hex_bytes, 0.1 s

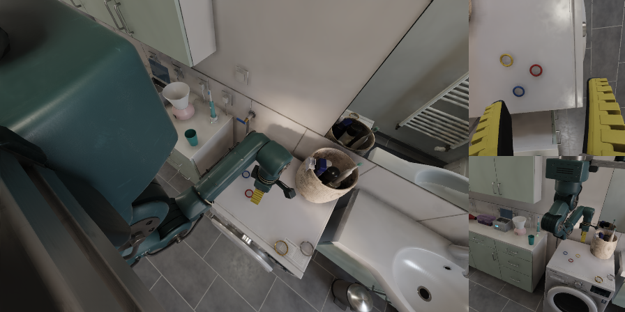R 100 603 199, -1 100 1, -48 0 -88, 84. Base. Camera 1772, 0 87 49, 100 0 0

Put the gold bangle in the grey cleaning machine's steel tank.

8D888A8957EE80E78716A800800800
